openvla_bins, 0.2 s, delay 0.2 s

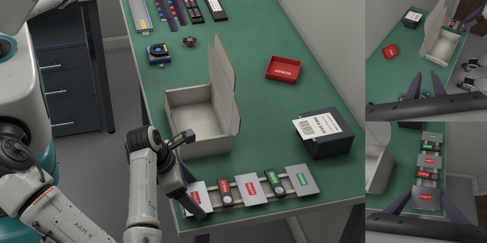R 32 187 1263, 45 56 70, 20 70 -69, 99. L -12 -283 1470, 34 84 42, -67 53 -52, 30. Base. Camera 1061, 0 -70 -71

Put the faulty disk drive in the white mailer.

128 110 114 128 128 128 160 128 128 128 128 128 128 60 128 128 128
